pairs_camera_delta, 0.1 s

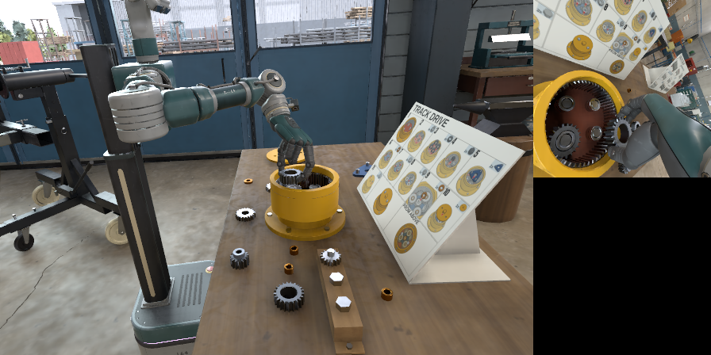R 61 -10 781, -15 97 18, 76 23 -61, 45, tips 15 17 124, 24 76 125, 6 77 126, -10 42 56, -22 42 51. Base. Camera 453, -6 -91 -40

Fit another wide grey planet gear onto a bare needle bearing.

position x=+1 y=+1 z=+1 rotation rx=+0.3 ry=-0.6 rz=-0.1 grip=-15 thumb thumb_x=+3 thumb_y=+42 thumb_z=-15 index index_x=-3 index_y=-20 index_z=-5 middle middle_x=+0 middle_y=-25 middle_z=-9 ring ring_x=+0 ring_y=+0 ring_z=+0 little little_x=+1 little_y=-1 little_z=+1 | base forward=+0 left=+0 turn_left=+0.0
